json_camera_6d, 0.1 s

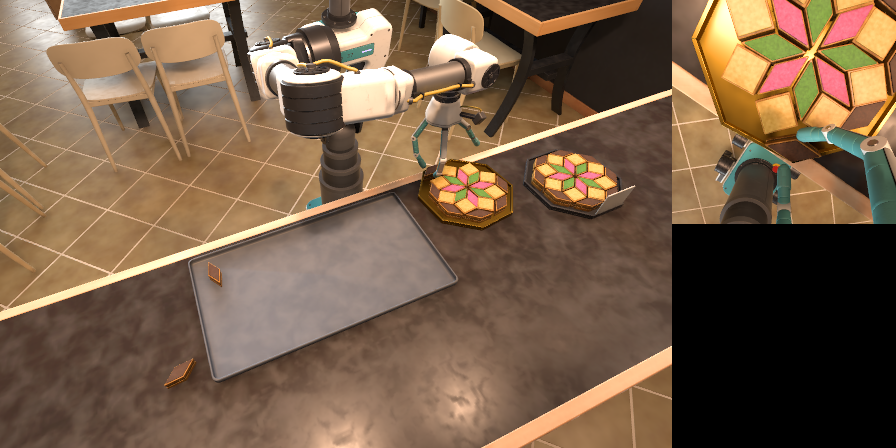R 259 -147 1019, 6 67 74, -87 40 -29, 114, tips 0 -138 177, 20 11 200, -26 15 200. Base. Camera 721, -4 -64 -77
{"arm": {"position": [0.259, -0.147, 1.019], "rotation": [0.488, 0.625, -0.609, -0.870, 0.398, -0.289], "gripper": 0.114, "thumb": [0.000, -0.138, 0.177], "index": [0.020, 0.011, 0.200], "middle": [-0.026, 0.015, 0.200]}, "base": [0.000, 0.000, 0.000]}

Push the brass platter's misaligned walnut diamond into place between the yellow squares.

{"arm": {"position": [0.258, -0.147, 1.019], "rotation": [0.488, 0.625, -0.609, -0.870, 0.398, -0.289], "gripper": 0.116, "thumb": [0.000, -0.137, 0.178], "index": [0.020, 0.011, 0.200], "middle": [-0.029, 0.016, 0.200]}, "base": [0.000, 0.000, 0.000]}
